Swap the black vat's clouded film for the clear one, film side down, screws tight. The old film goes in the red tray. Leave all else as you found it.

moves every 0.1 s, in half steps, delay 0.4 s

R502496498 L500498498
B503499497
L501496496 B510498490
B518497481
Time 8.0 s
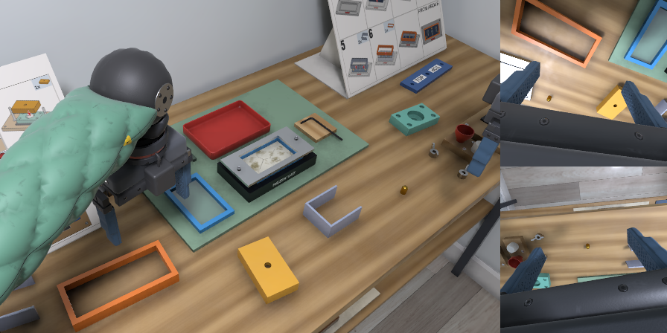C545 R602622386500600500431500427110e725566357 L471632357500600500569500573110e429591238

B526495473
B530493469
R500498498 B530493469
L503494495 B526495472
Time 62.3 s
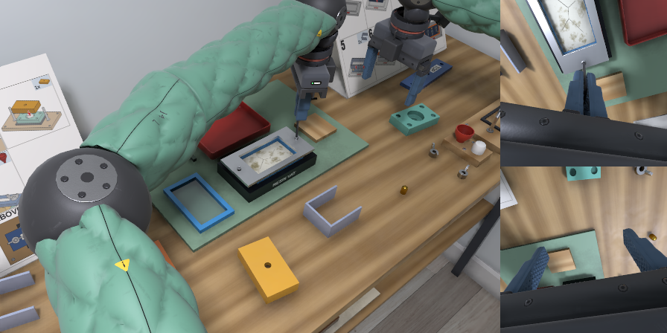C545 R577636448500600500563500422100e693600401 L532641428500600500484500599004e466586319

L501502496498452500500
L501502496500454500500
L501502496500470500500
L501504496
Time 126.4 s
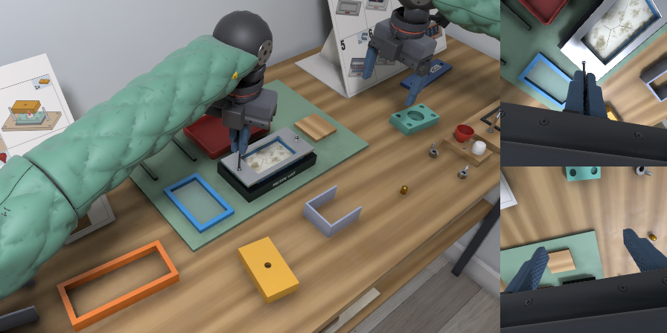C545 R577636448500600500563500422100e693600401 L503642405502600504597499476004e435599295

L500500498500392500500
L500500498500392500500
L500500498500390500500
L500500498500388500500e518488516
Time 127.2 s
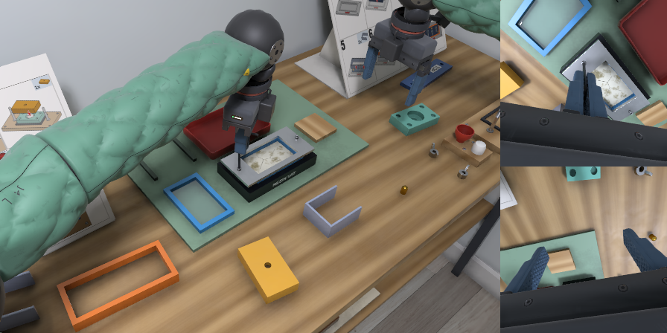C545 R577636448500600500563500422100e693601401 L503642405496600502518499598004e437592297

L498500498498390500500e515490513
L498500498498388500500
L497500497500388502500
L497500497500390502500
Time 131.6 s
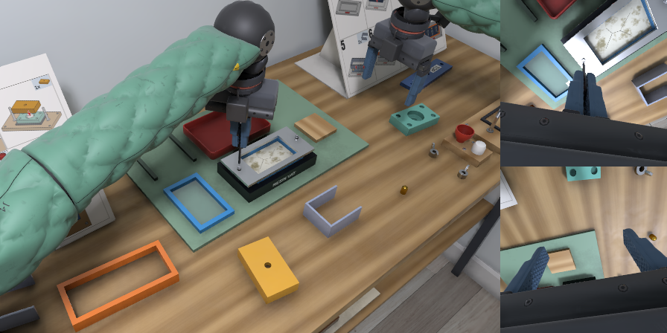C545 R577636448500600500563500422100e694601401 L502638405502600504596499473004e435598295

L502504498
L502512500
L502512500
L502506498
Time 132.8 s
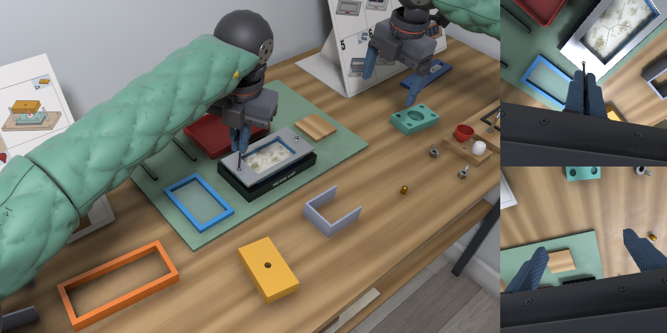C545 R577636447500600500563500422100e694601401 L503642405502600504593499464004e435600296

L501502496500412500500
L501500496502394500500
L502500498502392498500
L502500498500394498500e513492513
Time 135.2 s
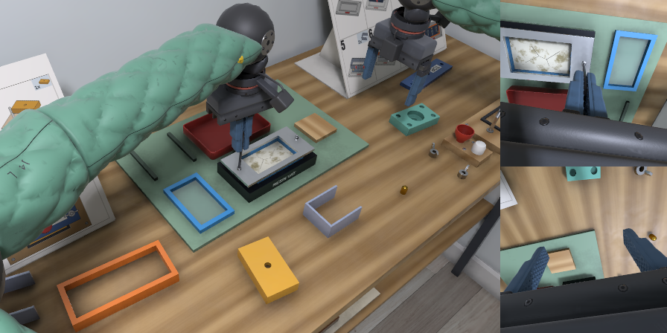C545 R577636447500600500563500422100e693600401 L503642406502600496421499439004e440583297

L499496496500414500500
L499490496500460500500
L499486496500516500500
L502488498500570500500
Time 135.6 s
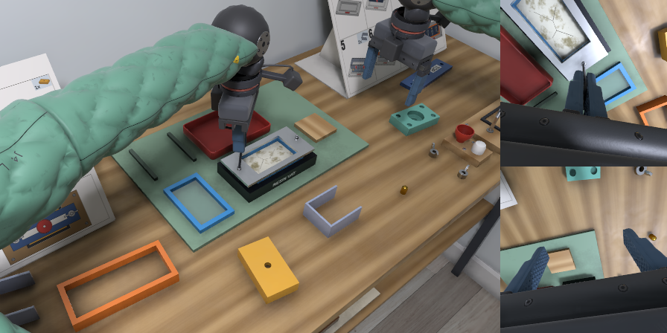C545 R577636447500600500563500422100e693601401 L503642405505600499493499400004e440577294

L502494498500598500500
L500498500502608500500
L500498500502610500500
L502498498500610500500
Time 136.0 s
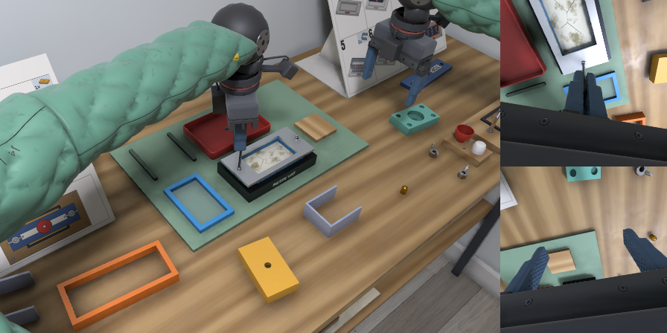C545 R577636448500600500563500422100e693601401 L503640405505600499506499400004e440574293

L503498495500608500500e511526522
L502496498500608500500
L502496498500610500500
L502498498500612500500
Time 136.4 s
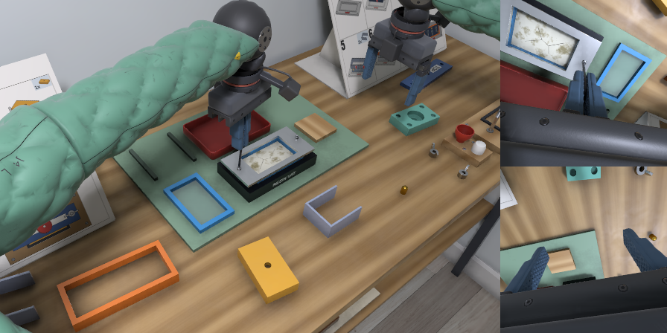C545 R577636448500600500563500422100e693600401 L503640406503600496431500428004e440581296

L501498496502610500500
L501498496502610500500
L501496496500610500500e505520511
L501496496500610500500
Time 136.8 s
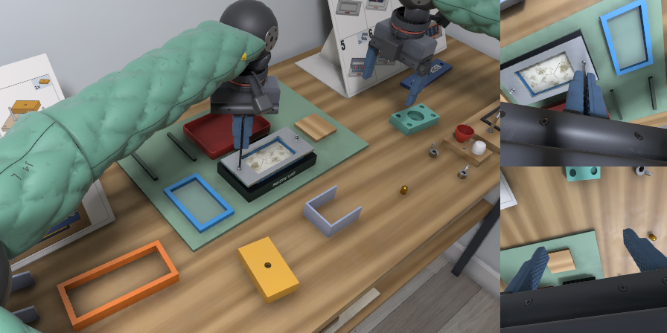C545 R577636448500600500563500422100e694601401 L503640406499600495400499503004e440585298

L501496496500610500500
L499498494500610500500
L499498494500610500500
L499498496500610500500e499520504
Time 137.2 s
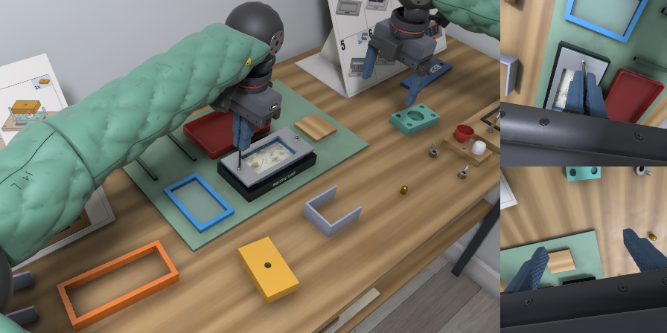C545 R577636448500600500563500422100e693600401 L503640405496600498436499577004e440589298

L499496496500610500500
L499496496500610500500
L499498496500608500500
L499498496500606500500
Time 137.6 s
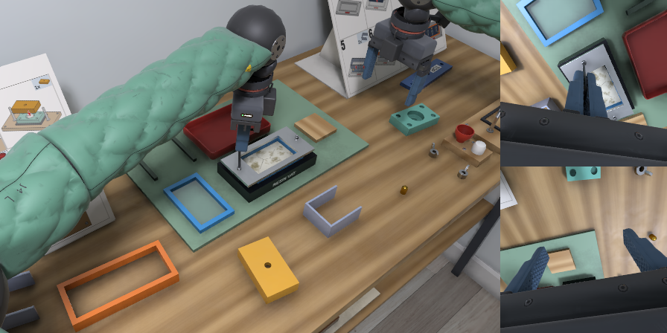C545 R577636448500600500563500422100e693600401 L503641405496600501514499599004e438592297

L497496497500604500500
L498496498500604500500
L498496498500606500500
L498498498500600500500
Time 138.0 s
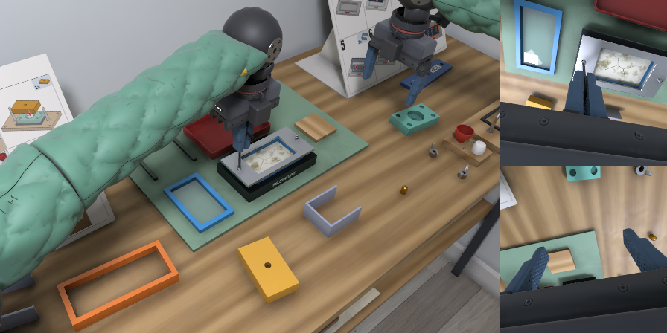C545 R577636448500600500563500422100e694600401 L503640405498600504582499557004e436595296

L500500498500558500500
L502500498500522500500
L501500496e509502510
L499500496
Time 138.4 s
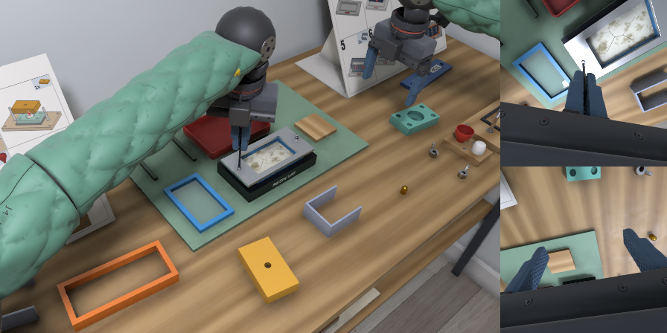C545 R577636448500600500563500422100e694600401 L503640405502600504598499481004e435599296

L499502496
L499504496
hold
L499504496
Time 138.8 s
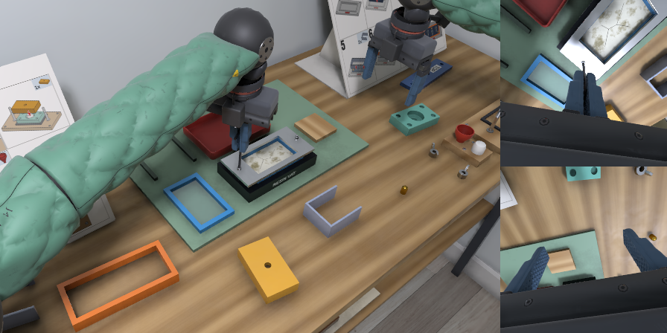C545 R577636448500600500563500422100e694600401 L503641405502600504593499464004e435600296

hold
hold
L501500496500456500500
L501500496500410500500
L501500496498396500500
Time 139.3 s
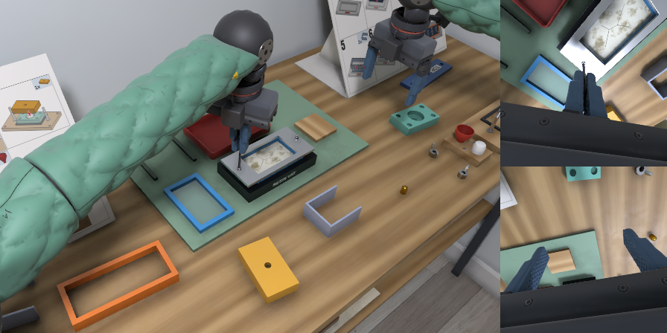C545 R577636448500600500563500422100e693600401 L503642405502600504593499464004e435600295

L501500496498394500500
L502500498500396500500
L502500498500392498500e513490511
L502500498500392498500
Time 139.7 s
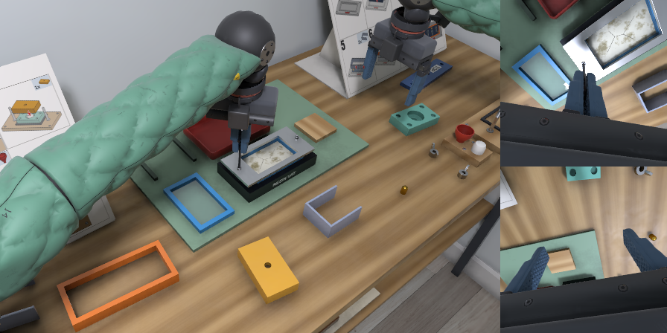C545 R577636447500600500563500422100e693600401 L503642405501600505600499496004e435599295

L502500498500390500500
L502500498500388500500
L502500498500390500500
L502500498500390500500
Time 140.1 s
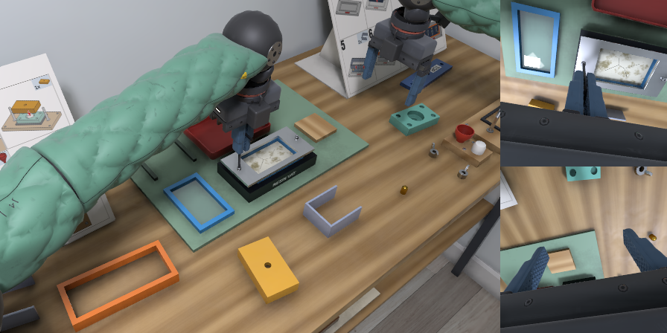C545 R577636447500600500563500422100e693600401 L503642405497600504573499569004e436596296

L502500498500388500500
L500500498500388498500e516492515
L500500498500388498500
L500500498500388500500
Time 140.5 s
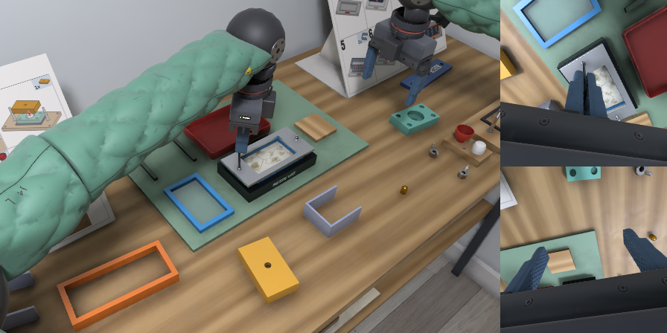C545 R577636448500600500563500422100e693601401 L503642405495600501498499600004e438593298

L500500498500388500500
L500500498500390500500
L500500498500390500500
L500500498500390500500
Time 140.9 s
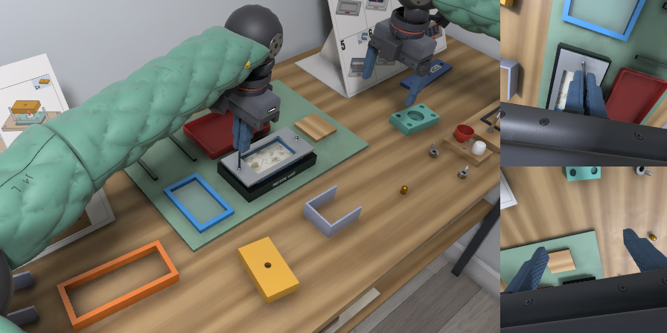C545 R577636448500600500563500422100e693601401 L503642405497600497424500565004e439589298

L499500496500388500500e507488503
L499500496500388500500
L499500496500388500500
L499500496500390500500
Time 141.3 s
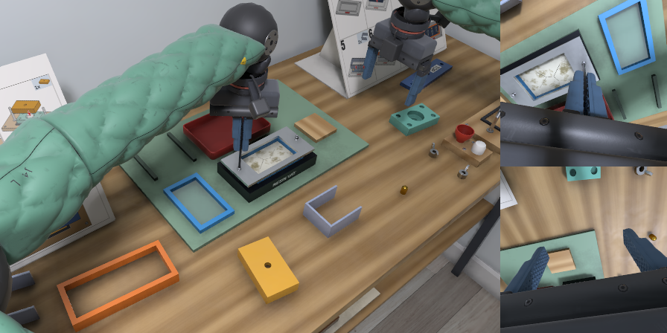C545 R577636448500600500563500422100e693601401 L503642406500600495401499487004e440587298

L499500496500390500500
L499502496500388500500
L499498496500414500500
L499492496500458500500
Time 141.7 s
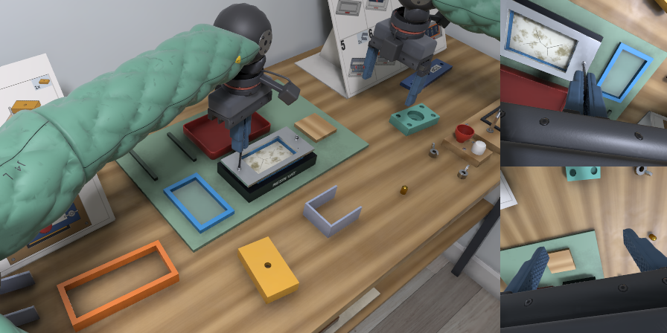C545 R577636447500600500563500422100e693601401 L503641405503600497444500417004e440582296

L500488498500516500500e511500514
L502488498500568500500e508518519
L502492498500600502500
L500498498500610500500
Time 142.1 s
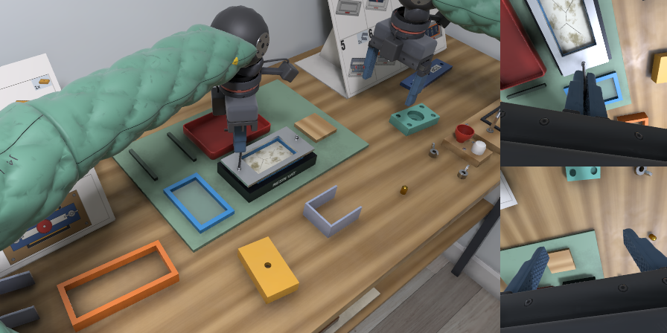C545 R577636447500600500563500422100e693601401 L503641405505600500517500402004e439577293

L500498500500610500500
L502498498502608500500
L503496497502610500500
L502498498500610500500
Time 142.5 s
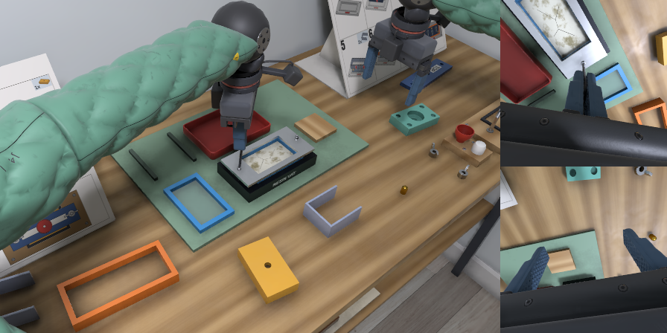C545 R577636448500600500563500422100e694600401 L503640405504600498477499403004e440579295

L502496498500610500500
L501496496500612500500e510520516
L501498496500612500500
L501498496500612500500
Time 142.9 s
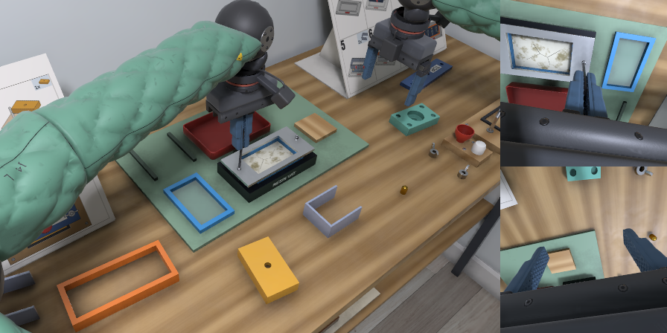C545 R577636448500600500563500422100e694600401 L503640405502600496412500452004e440585297

L501498496500610500500
L501496496502612500500
L501496496502608500500
L499498496500610500500e502518508
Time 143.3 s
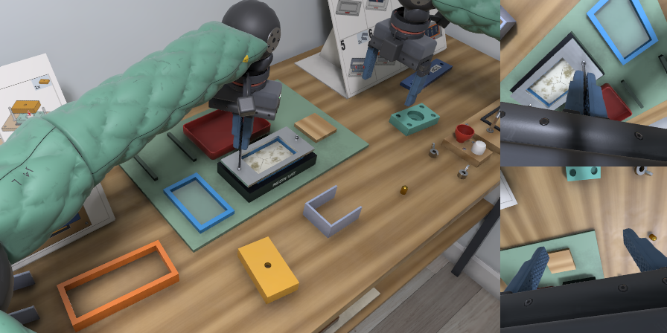C545 R577636448500600500563500422100e693601401 L503640405498600496406499534004e440588298

L499498496500612500500
L499496496500612500500
L499496494500612500500
L499496496500608500500
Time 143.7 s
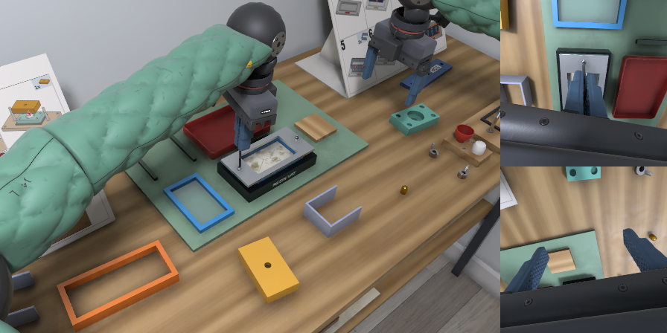C545 R577636448500600500563500422100e693601401 L504640405496600499462499592004e439592298

L499498496500604500500
L499498496500606500500
L497498497500604500500
L498496498500604500500
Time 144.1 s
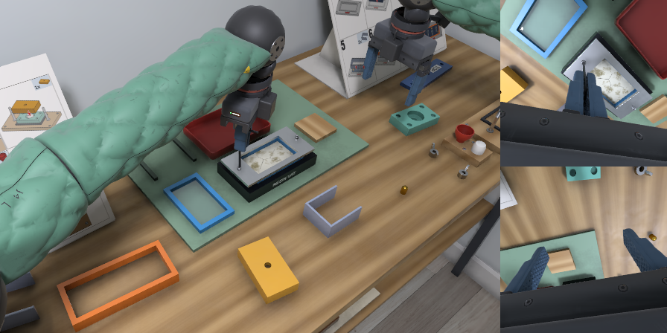C545 R577636448500600500563500422100e694600401 L503640405496600503545499589004e437594297

L498496498500606500500e507516511
L498498498500598500500
L500498498500562500500
L499500496
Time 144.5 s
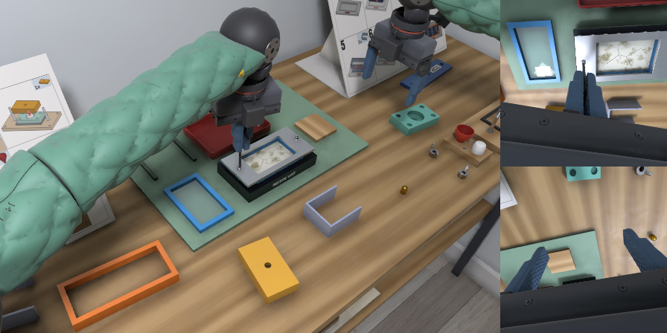C545 R577636448500600500563500422100e694600401 L503640405499600505595499530004e435598296

L499500496
L499502496
L502504498
L502506498500500500500
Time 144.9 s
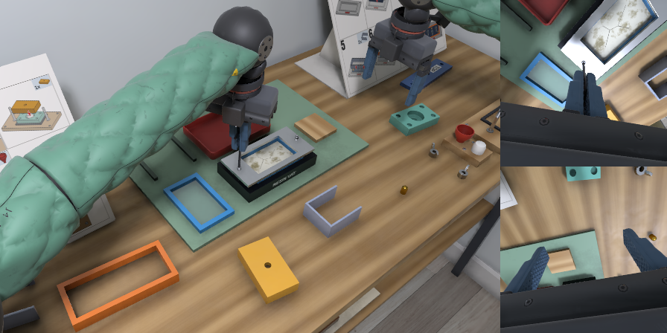C545 R577636448500600500563500422100e694601401 L503641405503600504594499465004e435601296

hold
hold
L500502498500500500500
L500498498500502500500
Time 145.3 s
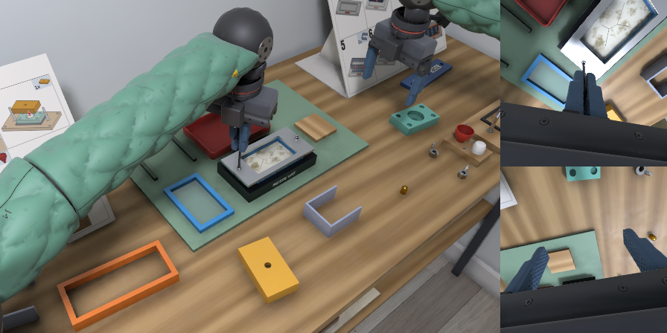C545 R577636447500600500563500422100e694601401 L503641405502600504593499464004e435601296

L500498498500510500500
L502498498500518500500e507534513
L499496496500520500500e511596522
Re493498504 L495498495500514500500e512608524
hold
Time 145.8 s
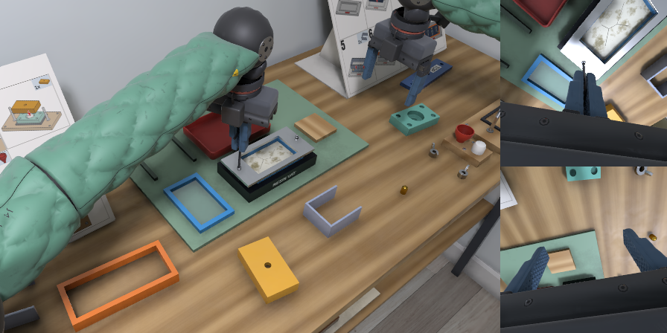C545 R577636448500600500563500422100e693601401 L503641405502600504593499463004e435601296

L502500498e508504508
L505500497e505472505
L505502497e505476505
L503504497e505502505
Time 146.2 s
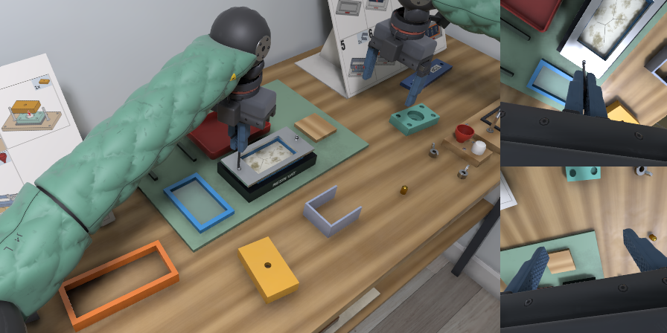C545 R577636448500600500563500422100e693601401 L502641405503600503588499452004e436615298

L502506498e509518510
hold
hold
hold
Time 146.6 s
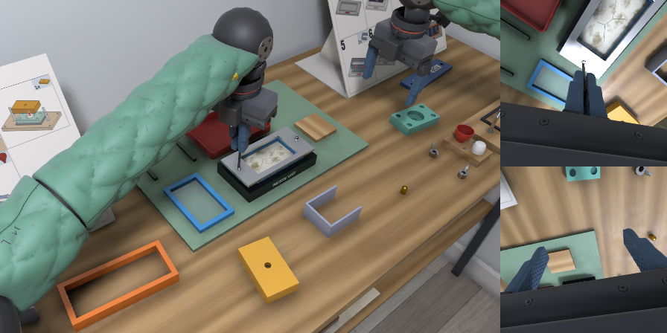C545 R577636447500600500563500422100e694600401 L503641405502600503588500452004e435611298

L500496498502492500500
L500486498502486500500
L500476498500482500500
L501472496500482500500
L501480496
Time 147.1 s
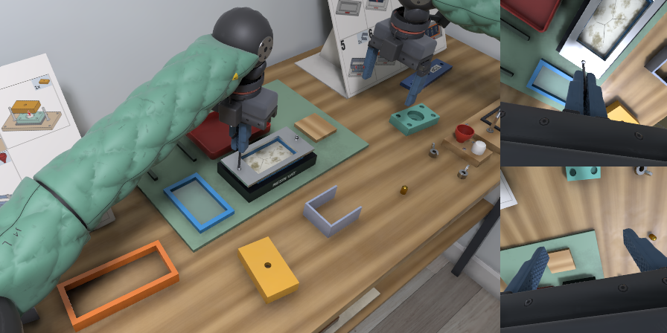C545 R577636447500600500563500422100e693601401 L503641405502600503588499452004e436612298

hold
hold
hold
L502506498
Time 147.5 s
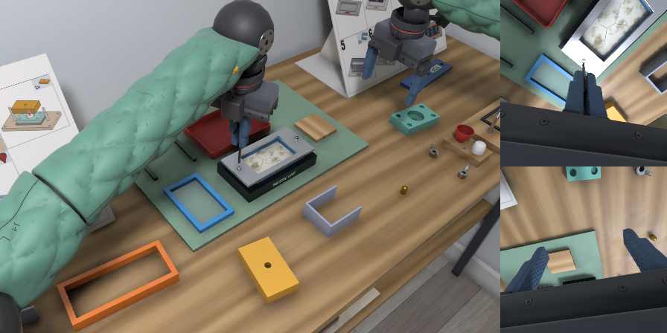C545 R577636448500600500563500422100e693601401 L503637405502600504593500463004e436610298

L502514498
L500516498
L499512496
L499506496
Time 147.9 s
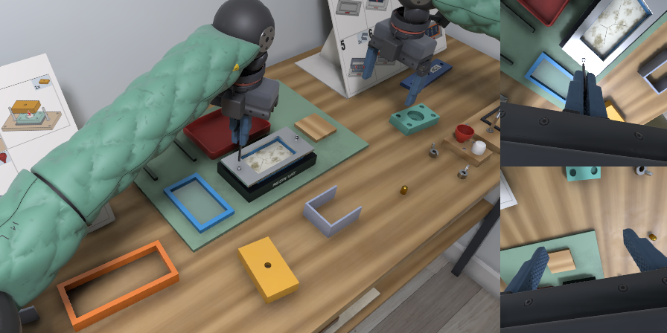C545 R577636448500600500563500422100e693601401 L503637405502600504593500464004e436609298

L500502498
L502502498
L502502498
hold
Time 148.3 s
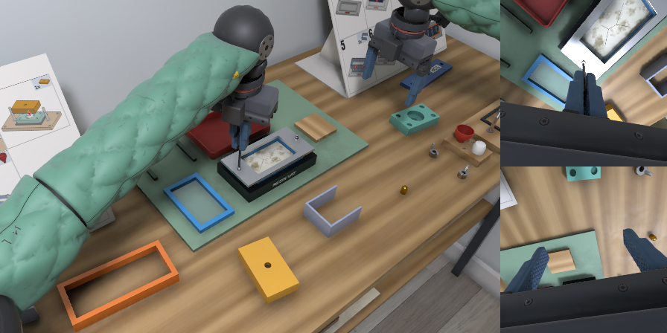C545 R577636448500600500563500422100e693601401 L503640405502600504593500464004e435611298

hold
L499498496
hold
hold
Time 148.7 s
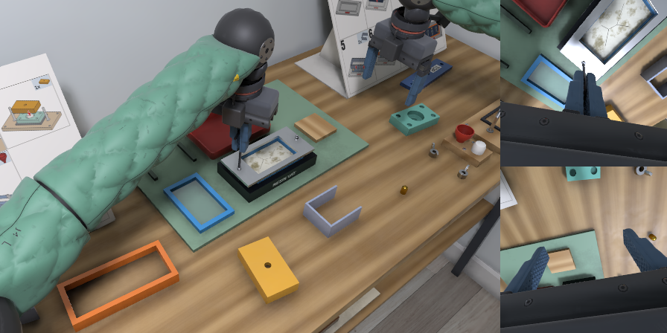C545 R577636447500600500563500422100e693601401 L503641405502600504593500464004e435612298

L500498498500454500500
L502498498498410500500
L502498498500396500500
L502498498500392500500
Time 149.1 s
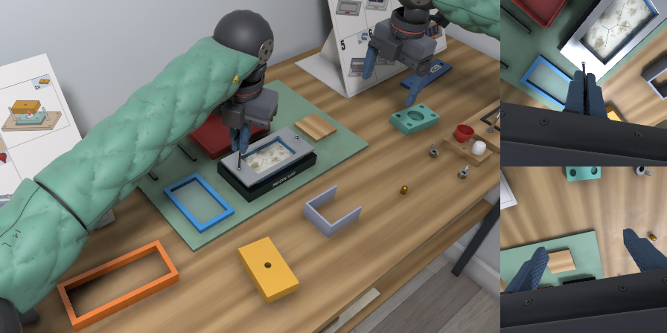C545 R577636448500600500563500422100e693601401 L503642405502600504593500464004e435612298

L502498498500394500500
L502498498500394500500
L500498498502392500500
L500498498502396500500
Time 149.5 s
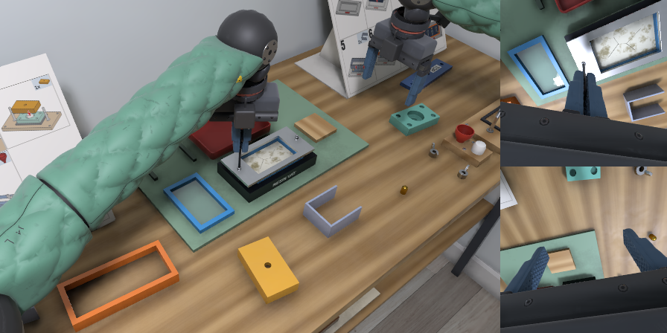C545 R577636448500600500563500422100e693601401 L503642405499600504599500517004e436611298

L500498498502396500500
L500498498502392500500e514512517
L500498498500394500500
L500498498500394500500e510470506
